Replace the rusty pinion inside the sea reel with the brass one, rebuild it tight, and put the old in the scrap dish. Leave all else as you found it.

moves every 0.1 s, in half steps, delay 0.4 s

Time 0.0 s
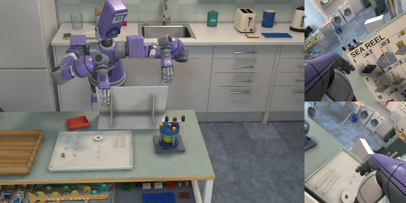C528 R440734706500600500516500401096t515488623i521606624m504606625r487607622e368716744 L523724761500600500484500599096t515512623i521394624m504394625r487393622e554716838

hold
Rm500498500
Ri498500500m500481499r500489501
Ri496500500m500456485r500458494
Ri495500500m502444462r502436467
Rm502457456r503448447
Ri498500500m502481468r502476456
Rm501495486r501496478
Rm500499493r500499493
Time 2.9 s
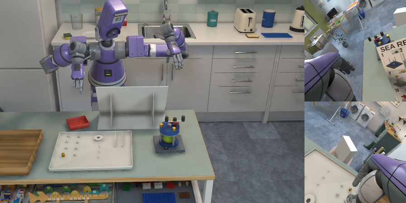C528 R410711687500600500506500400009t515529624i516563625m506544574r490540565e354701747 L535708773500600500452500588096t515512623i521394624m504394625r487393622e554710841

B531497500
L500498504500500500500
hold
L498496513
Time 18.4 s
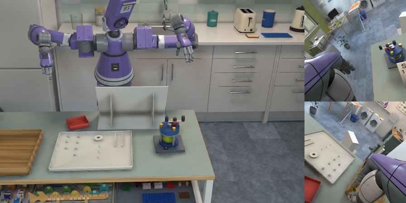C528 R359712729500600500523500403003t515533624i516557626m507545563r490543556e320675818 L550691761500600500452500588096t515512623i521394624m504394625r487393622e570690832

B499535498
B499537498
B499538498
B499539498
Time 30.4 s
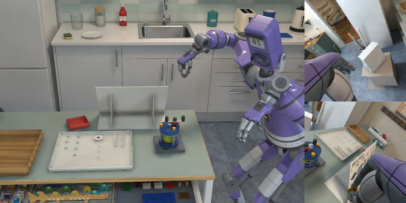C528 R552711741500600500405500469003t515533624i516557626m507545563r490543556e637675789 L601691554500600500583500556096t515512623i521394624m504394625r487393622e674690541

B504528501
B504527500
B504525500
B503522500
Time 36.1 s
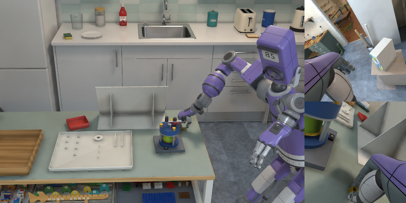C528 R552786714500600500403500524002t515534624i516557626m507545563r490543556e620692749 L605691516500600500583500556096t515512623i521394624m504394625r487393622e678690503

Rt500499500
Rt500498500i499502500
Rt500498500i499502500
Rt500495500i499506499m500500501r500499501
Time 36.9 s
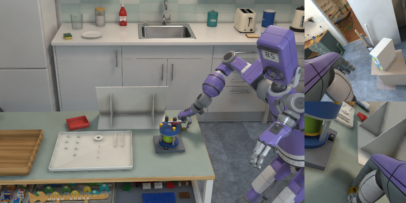C528 R552786714500600500403500524007t515531624i515559626m507545563r490543556e620692749 L605691516500600500583500556096t515512623i521394624m504394625r487393622e678690503

Rm500500503
R500498500m500500502
Rm500500502
R499494502
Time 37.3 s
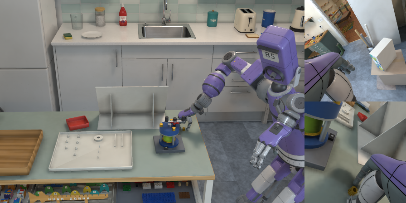C528 R552786714500600500403500524016t515525624i515568625m507544567r490540562e620692749 L605691516500600500583500556096t515512623i521394624m504394625r487393622e678690503

R500476500m499500502
R501452498500498500500m499500502
R504424497500490500500
R508406493500480500500
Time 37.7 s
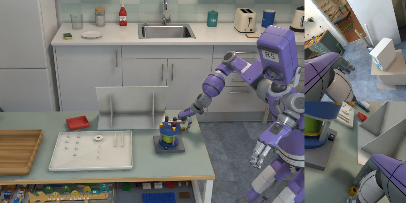C528 R552786714500600500403500524016t515525624i515568625m507543571r490540566e620692749 L605691516500600500583500556096t515512623i521394624m504394625r487393622e678690503

R513396488500470500500
R514394485500464500500
R514392485498460499500
R514400485498460499500e550438489
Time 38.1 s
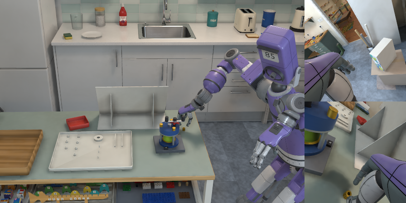C528 R553776714500600500402500521015t515525624i515568625m506543573r490540566e625687750 L605691516500600500583500556096t515512623i521394624m504394625r487393622e678690503

R511418487500466500500
R507440490500476500500
R504470496498488499500
hold
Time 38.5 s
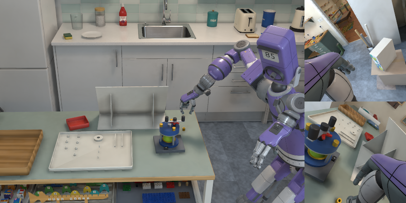C528 R556755711500600500400500498015t515525624i515568625m506543574r490540566e636673750 L605691516500600500583500556096t515512623i521394624m504394625r487393622e678690503

hold
hold
R500500500
hold
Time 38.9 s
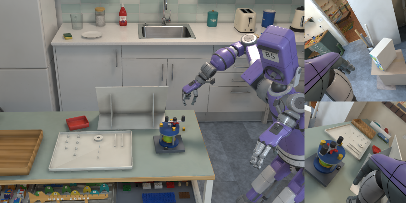C528 R557741709500600500402500479015t515525624i515568625m506543574r490540566e642665748 L605691516500600500583500556096t515512623i521394624m504394625r487393622e678690503

Rt500497501i500504501m500500504
Rt500487502i500516502m499503519
Rt500473501i503527501m499522541
Rt501468498i506529498m499548546
Rt501474497i506521497m501559532
Ri506512497m501540511
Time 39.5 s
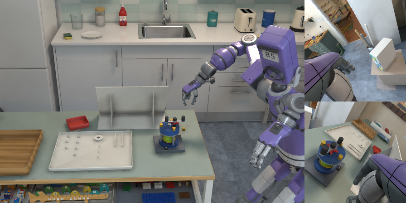C528 R557741709500600500402500479016t515525624i515569626m506543574r490540566e642665748 L605691516500600500583500556096t515512623i521394624m504394625r487393622e678690503

Rm501522501
Rm501508499
hold
hold
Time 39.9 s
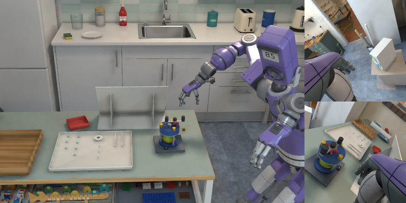C528 R557741709500600500402500479084t515493624i520601625m505584625r490540566e642665748 L605691516500600500583500556096t515512623i521394624m504394625r487393622e678690503

hold
hold
hold
hold
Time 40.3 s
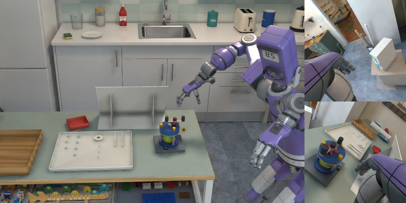C528 R557741709500600500402500479096t515488623i524606624m506606625r490540566e642665748 L605691516500600500583500556096t515512623i521394624m504394625r487393622e678690503

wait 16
R493498487500482500500t500506501i500496501m500498500
R484496474500462500500t500512501i500488501m500492500
R471494459500440500500t500516501i500484501m500488500
R463492448500426500500t499514500i500486500m500488500
R461490440500416500500t499513500i500487500m500488500
R462488438500414500500t500513500i500487500m500488500
R461490436500410500500t500514500i500487500m500488500
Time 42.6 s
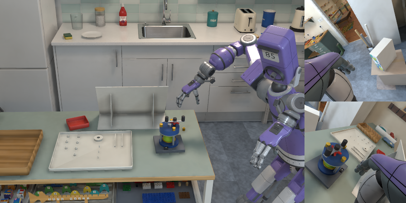C528 R557741708500600500404500472096t515491624i524604624m506605625r490540566e640666748 L605691516500600500583500556096t515512623i521394624m504394625r487393622e678690503

R460492437500412500500t500512500i500488500m500488500
R455494433500418500500t500510500i500488500m500488500
R454496430500426500500t500508500i500496500m500488500e378586427
R463500436502442501500t500502500i500496500m500490500e401554430
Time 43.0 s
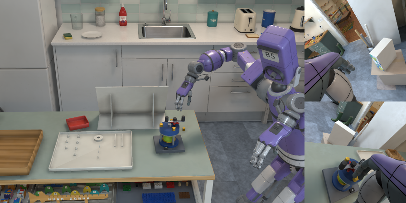C528 R548739695500600500438500422060t515510624i524583625m506588625r490540566e625680750 L605691516500600500583500556096t515512623i521394624m504394625r487393622e678690503

R472500453502462501500t500502500i500498500m500495500e433526446
R486502475502480501500i500499500m500500499
Rt501506499i500497500m500499499r500500499
R500500500500500500500t500499500i500501500m500500501r500500501
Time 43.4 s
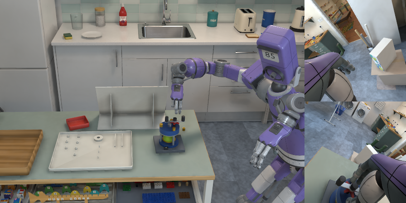C528 R539737682500600499492500400033t515523624i524569625m506573625r490540566e601702740 L605691516500600500583500556096t515512623i521394624m504394625r487393622e678690503

Rt500503499i500498500m500497500r501500500
R500504500t500499500i500501500m500499500r500500501
R501522503t500503500i500498500
R503540504t501507499i500496499m500498499r500500498
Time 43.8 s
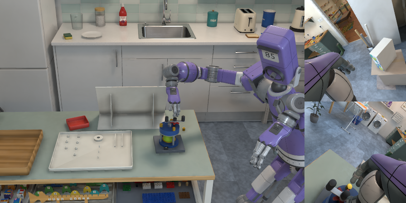C528 R535737675500600500511500401027t515526624i524567625m506569625r490540565e592705732 L605691516500600500583500556096t515512623i521394624m504394625r487393622e678690503

R503544504t501512497i499494498m500496498r500500497
R500536500t500498501i500502501m500500501r500500501
R500520500i500504501r500500502
Rt499492502
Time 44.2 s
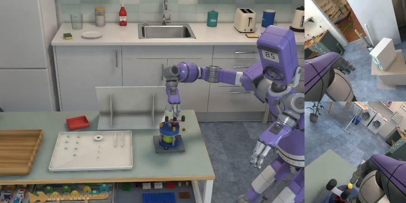C528 R535739675500600500510500401024t515527624i524567625m506567625r490540566e592706733 L605691516500600500583500556096t515512623i521394624m504394625r487393622e678690503

hold
Rt500499500
R497500501
R488500496
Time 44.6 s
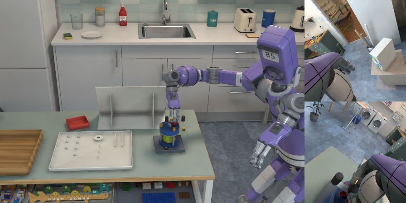C528 R536746676500600500510500401021t516530624i523566625m506566625r490540566e593708733 L605691516500600500583500556096t515512623i521394624m504394625r487393622e678690503

R480500495
R475500510
R480500526
R518498527
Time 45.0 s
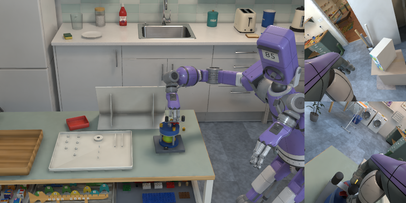C528 R535746676500600500510500401025t515526625i523567625m506566626r490540566e593708733 L605691516500600500583500556096t515512623i521394624m504394625r487393622e678690503

R553500515
R548500493i500493499
R521502472i500492499m501498499
R480502472i500498500m501495498
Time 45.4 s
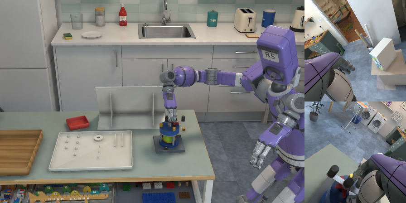C528 R531746678500600500510500401027t515527624i524571626m506566626r490540566e591709731 L605691516500600500583500556096t515512623i521394624m504394625r487393622e678690503

R453500483
R456500512i500501500m500499500
R481500533m500501500
R524500532
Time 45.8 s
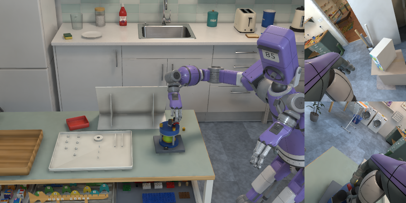C528 R538746675500600500510500401025t515527624i524566625m506567626r490540566e595708735 L605691516500600500583500556096t515512623i521394624m504394625r487393622e678690503

R557500515e546476546
R552500490e532486530
R522500473i500492499m500498500e502500501
R479502471i500498500m500495499e472512475
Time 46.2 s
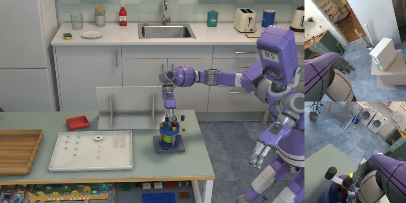C528 R531746677500600500510500401025t515527625i524567626m507566625r490540566e590709730 L605691516500600500583500556096t515512623i521394624m504394625r487393622e678690503

R452502485i500501500
R456500512i500501500
R481498533i500501500
R525498530
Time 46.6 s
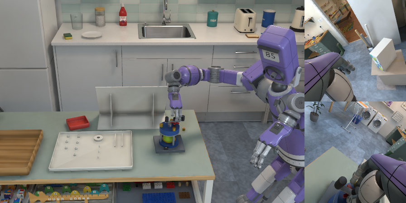C528 R538746676500600500510500401026t515527624i524566625m507568625r490540566e595707735 L605691516500600500583500556096t515512623i521394624m504394625r487393622e678690503

R557500515
R549502491i500493499
R521502472i500493499
R479502471i500498500
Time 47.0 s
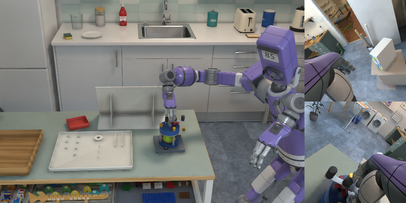C528 R531746677500600500510500401025t515527625i524568626m506567625r490540566e590709731 L605691516500600500583500556096t515512623i521394624m504394625r487393622e678690503

R452500485
R456500512i500501500
R481500533
R526500533
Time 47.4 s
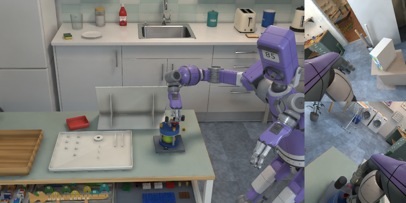C528 R538746675500600500510500401025t515527624i524566625m506567625r490540566e595707735 L605691516500600500583500556096t515512623i521394624m504394625r487393622e678690503

R557500515
R552500490
R519500471i500492499
R479502471i500498500e475504478
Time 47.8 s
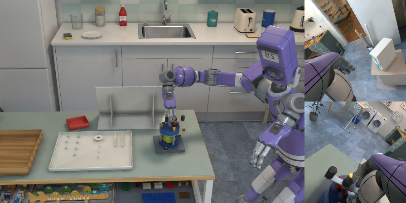C528 R531746677500600500510500401025t515527625i524567626m506567625r490540566e590709730 L605691516500600500583500556096t515512623i521394624m504394625r487393622e678690503

R452502485e463506466
R456500512i500501500
R482500531
R526498533
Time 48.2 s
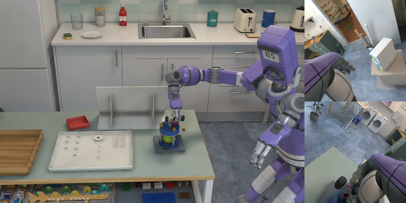C528 R538746676500600500510500401025t515527625i524567625m506568625r490540566e595708735 L605691516500600500583500556096t515512623i521394624m504394625r487393622e678690503

R557498515
R549500491
R521502472i500492499m501498500
R479502471i500498500m501495499
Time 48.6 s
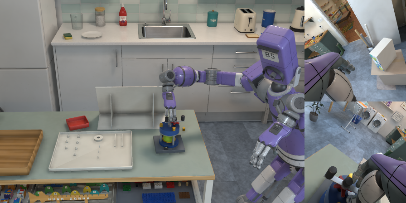C528 R531746677500600500510500401025t515527625i524567626m506567625r490540566e590709730 L605691516500600500583500556096t515512623i521394624m504394625r487393622e678690503

R452500485i499500500
R456500512i500501500
R482500531i500501500m499500500
R524498532
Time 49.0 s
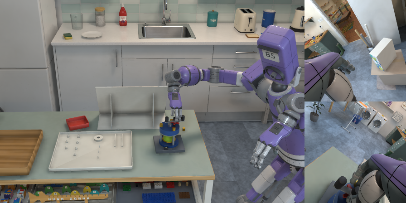C528 R538746675500600500510500401025t515527624i524566625m506567625r490540566e595707735 L605691516500600500583500556096t515512623i521394624m504394625r487393622e678690503

R557500515
R552502490
R521502472i500492499
R479502471i500498500m501495499
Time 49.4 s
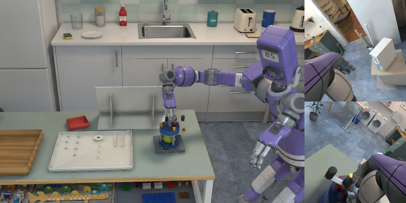C528 R531746678500600500510500401026t515527625i524570626m506566625r490540566e590709730 L605691516500600500583500556096t515512623i521394624m504394625r487393622e678690503

R454500486e462506468
R458500512i500501500m501500500
R481498533
R525498530m500501500
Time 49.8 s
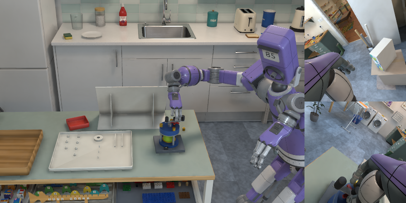C528 R538746675500600500510500401025t515527624i524566626m506567625r490540566e595708734 L605691516500600500583500556096t515512623i521394624m504394625r487393622e678690503

R557500515
R551502492
R522502473i499493498
R494504477i500498500m500494499
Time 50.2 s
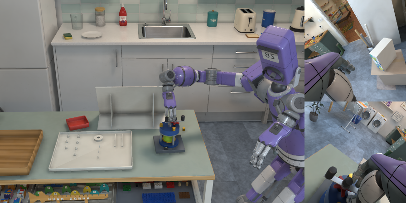C528 R531745678500600500510500401027t515527625i524570626m507567625r490540566e590709730 L605691516500600500583500556096t515512623i521394624m504394625r487393622e678690503

R479506492i499500500
R483504503i500501501m500499500
R495502502i500501500m500501500
hold
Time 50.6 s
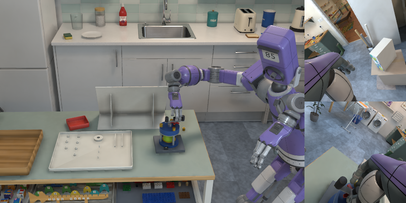C528 R538746676500600500510500401025t515527624i524566625m506568626r490540566e595707735 L605691516500600500583500556096t515512623i521394624m504394625r487393622e678690503

hold
R489496495
R480494495
R475494510
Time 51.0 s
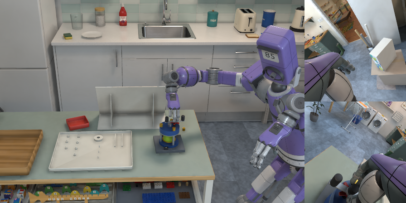C528 R536746676500600500510500401025t515527625i523567626m506567625r490540566e593709733 L605691516500600500583500556096t515512623i521394624m504394625r487393622e678690503

R479498528
R515500528
R554500514
R551500492500498500500i500493499
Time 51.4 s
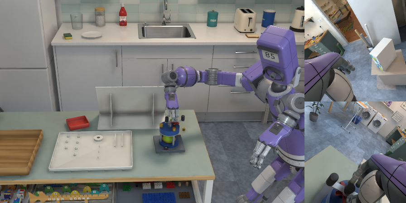C528 R534746675500600500510500401025t515527625i524567625m506567625r490540566e591709731 L605691516500600500583500556096t515512623i521394624m504394625r487393622e678690503

R519500471i500493499
R477502470i500498500m501495499
R452502485e462506465
R456500512i500501500m500499500
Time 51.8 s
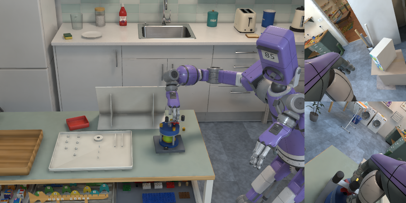C528 R537745678500600500510500401029t515527625i524569626m506572627r490540566e594708734 L605691516500600500583500556096t515512623i521394624m504394625r487393622e678690503

R479498532
R526500533
R557500515
R552502490
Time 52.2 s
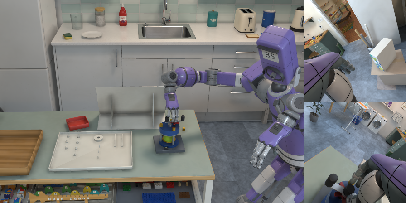C528 R534746674500600500511500401025t515526625i524566626m507567625r490540566e591709731 L605691516500600500583500556096t515512623i521394624m504394625r487393622e678690503

R519500471i500493499m501498499
R479500471i500499500m501496499
R452500485
R456502512
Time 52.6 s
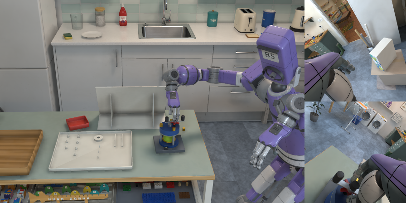C528 R537745678499600499511500401029t515527625i524569626m505571627r490540566e595707734 L605691516500600500583500556096t515512623i521394624m504394625r487393622e678690503

R479500532
R524498532
R557498515
R552502490i500494499
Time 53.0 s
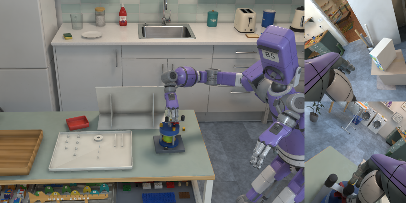C528 R532745674500600500511499401025t515527625i524566626m507567626r490540566e591709731 L605691516500600500583500556096t515512623i521394624m504394625r487393622e678690503

R521502472i500493499m500498499
R479502471i500498499m500495498
R452500485m500499499
R456500512i500501500e473498478
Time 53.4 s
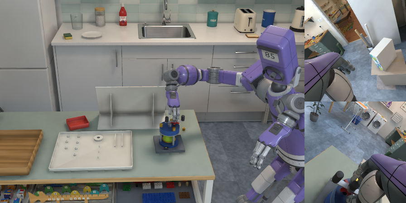C528 R537745678499600499511500401029t515527625i524569626m506571627r490540566e594708734 L605691516500600500583500556096t515512623i521394624m504394625r487393622e678690503

R479500532
R524498532
R557500515
R552502490
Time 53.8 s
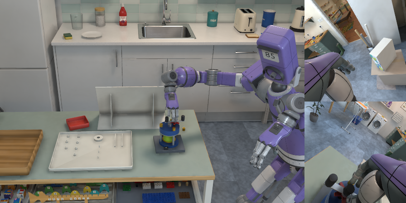C528 R534745674500600500511500401024t515527625i524566625m506566625r490540566e591710731 L605691516500600500583500556096t515512623i521394624m504394625r487393622e678690503

R521502472i500493499m500498500
R479500470i500498500m500495499
R452500485
R456500512i500501500m500499500
